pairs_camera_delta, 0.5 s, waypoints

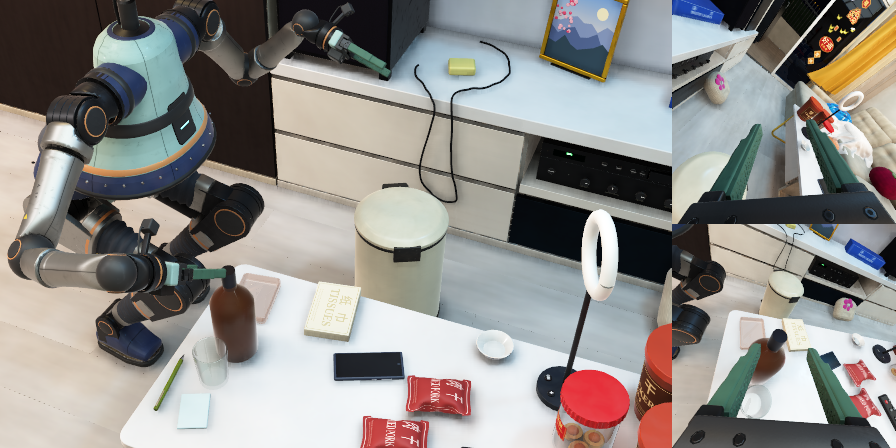R -249 90 1652, 53 3 85, 85 7 -53, 60. L 112 -373 2074, 82 52 -24, -22 -10 -97, 57. Camera 1857, -1 -75 -66

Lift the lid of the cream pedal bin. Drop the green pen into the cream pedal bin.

R: position x=-52 y=+115 z=+15 rotation rx=-7.7 ry=-9.1 rz=+5.0 grip=-6 | L: position x=+13 y=+75 z=+98 rotation rx=-11.0 ry=-15.1 rz=+1.1 grip=-6
